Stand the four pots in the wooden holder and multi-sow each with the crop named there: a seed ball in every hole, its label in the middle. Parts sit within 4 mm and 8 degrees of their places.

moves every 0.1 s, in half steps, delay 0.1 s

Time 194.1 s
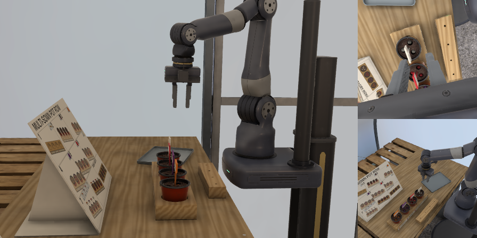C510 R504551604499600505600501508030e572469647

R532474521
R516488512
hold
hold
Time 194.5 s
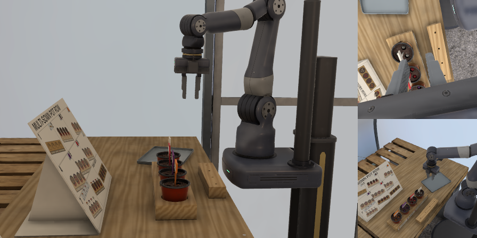C510 R509548606499600505600501508030e577469650

hold
hold
hold
hold
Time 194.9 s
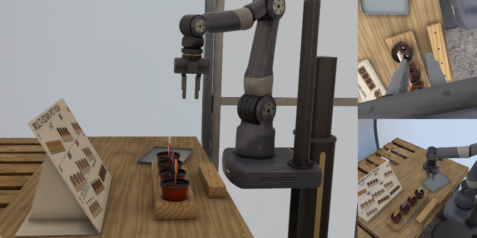C510 R509548606499600505600500508030e577469650

hold
hold
hold
hold
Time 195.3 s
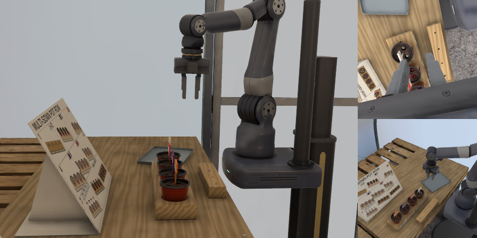C510 R509548606499600505600500508030e577469650

done
